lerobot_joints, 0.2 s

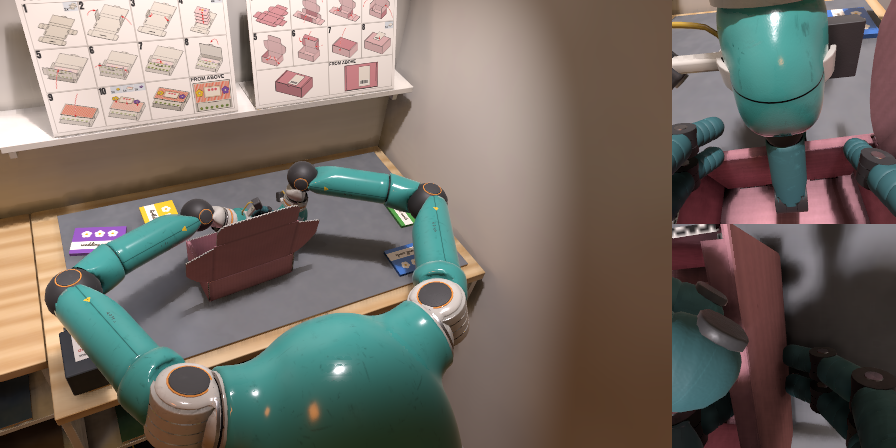R joints 102 59 -67 96 -87 82 -33, 540 -117 33, 0 17 -98, 5 -98 -17, 6, tips 0 -16 144, 12 7 145, -12 7 146. L joints 102 49 -70 94 -67 37 -134, 540 -101 98, 5 -84 -55, -99 3 -13, 84, tips 0 51 145, 12 -50 147, -12 -51 146. Torso joints 374. Base. Camera -293 276 1024, 60 -40 -69, -44 -89 13
{"right_j1.pos": 101.8, "right_j2.pos": 58.6, "right_j3.pos": -67.1, "right_j4.pos": 96.0, "right_j5.pos": -86.6, "right_j6.pos": 82.2, "right_j7.pos": -33.5, "right_grip.pos": 5, "right_thumb_x.pos": 0.0, "right_thumb_y.pos": -16.1, "right_thumb_z.pos": 144.4, "right_index_x.pos": 11.5, "right_index_y.pos": 6.7, "right_index_z.pos": 145.4, "right_middle_x.pos": -11.5, "right_middle_y.pos": 7.1, "right_middle_z.pos": 145.8, "left_j1.pos": 101.6, "left_j2.pos": 49.3, "left_j3.pos": -70.3, "left_j4.pos": 94.1, "left_j5.pos": -67.0, "left_j6.pos": 36.5, "left_j7.pos": -134.1, "left_grip.pos": 67, "left_thumb_x.pos": 0.0, "left_thumb_y.pos": 51.3, "left_thumb_z.pos": 145.4, "left_index_x.pos": 11.5, "left_index_y.pos": -49.6, "left_index_z.pos": 146.6, "left_middle_x.pos": -11.5, "left_middle_y.pos": -50.8, "left_middle_z.pos": 146.2, "t1.pos": 373.9, "forward.pos": 0.0, "left.pos": 0.0, "turn_left.pos": 0.0}

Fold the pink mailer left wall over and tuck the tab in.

{"right_j1.pos": 101.8, "right_j2.pos": 58.6, "right_j3.pos": -67.1, "right_j4.pos": 95.9, "right_j5.pos": -86.6, "right_j6.pos": 82.2, "right_j7.pos": -33.5, "right_grip.pos": 0, "right_thumb_x.pos": 0.0, "right_thumb_y.pos": -9.1, "right_thumb_z.pos": 141.9, "right_index_x.pos": 11.5, "right_index_y.pos": 1.2, "right_index_z.pos": 143.8, "right_middle_x.pos": -11.5, "right_middle_y.pos": 1.4, "right_middle_z.pos": 143.9, "left_j1.pos": 101.5, "left_j2.pos": 49.0, "left_j3.pos": -70.8, "left_j4.pos": 93.5, "left_j5.pos": -67.0, "left_j6.pos": 36.8, "left_j7.pos": -132.7, "left_grip.pos": 66, "left_thumb_x.pos": 0.0, "left_thumb_y.pos": 50.3, "left_thumb_z.pos": 145.6, "left_index_x.pos": 11.5, "left_index_y.pos": -50.3, "left_index_z.pos": 146.6, "left_middle_x.pos": -11.5, "left_middle_y.pos": -49.8, "left_middle_z.pos": 146.7, "t1.pos": 373.4, "forward.pos": 0.0, "left.pos": 0.0, "turn_left.pos": 0.0}
